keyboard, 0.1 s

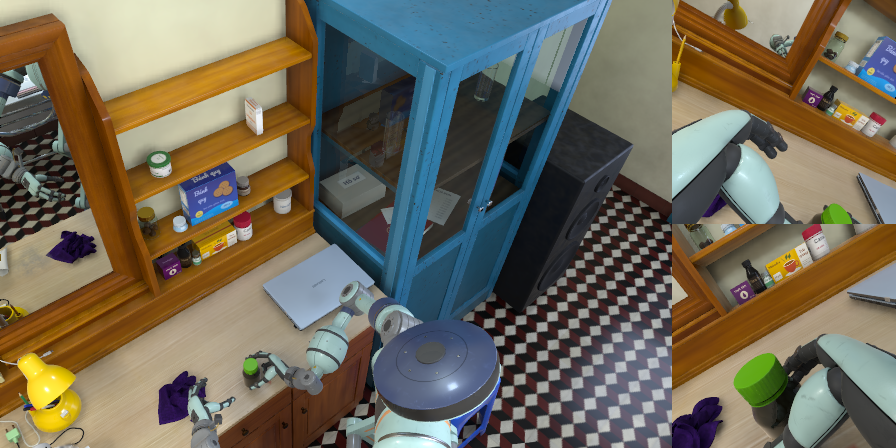R -187 1693 934, -87 47 -16, -19 -1 98, 83, tips 15 -2 125, 24 96 125, 6 96 125, -10 40 66. L -267 1560 798, 43 47 77, 87 0 -49, 86, tips 15 4 124, 24 -97 125, 6 -97 125, -10 -40 66. Camera 1744, 4 72 69, 100 -5 0

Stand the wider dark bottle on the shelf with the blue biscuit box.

R> f1 L> x1
